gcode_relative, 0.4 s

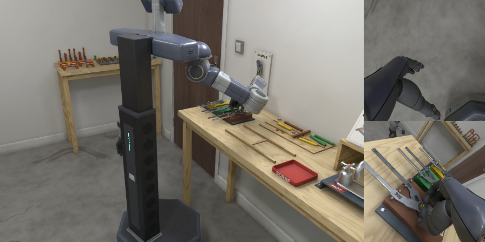R 466 -162 895, 0 4 -100, 2 100 4, 3, tips 18 34 106, 20 58 108, 7 44 70, -10 40 62, -21 39 56. L 107 468 496, -9 -47 -88, -15 -87 48, 96, tips 15 12 123, 21 -106 124, 4 -106 125, -13 -107 122, -28 -104 102. Base. Camera -948 -1185 1612, 63 66 -41, 72 -69 0

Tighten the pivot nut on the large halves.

T1 G91 G1 X-0.4 Y-1.4 Z-2.0 A-0.1 B0.1 C-23.2 S0.0
T1 M100 (thumb) 1.0 5.1 -3.9
T1 M100 (index) 1.0 -6.5 -4.7
T1 M100 (middle) 0.0 0.1 -4.3
T1 M100 (ring) 0.1 0.9 -2.5
T1 M100 (little) -0.2 1.3 -2.4
T2 G91 G1 X-0.4 Y0.0 Z0.1
